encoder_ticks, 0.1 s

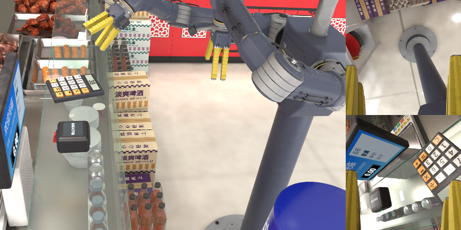R joints 85 27 -58 83 -146 82 -111, 833 -108 208, 73 35 -58, -31 -59 -75, 110. L joints 117 33 -83 117 -102 122 -141, 431 115 214, 0 0 -100, -10 -99 0, 110. Camera 847 1260 868, -20 -79 -58, -98 17 10
3010,2353,1387,2993,386,2977,783,110,3374,2423,1102,3374,887,3431,448,110

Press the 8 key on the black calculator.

done
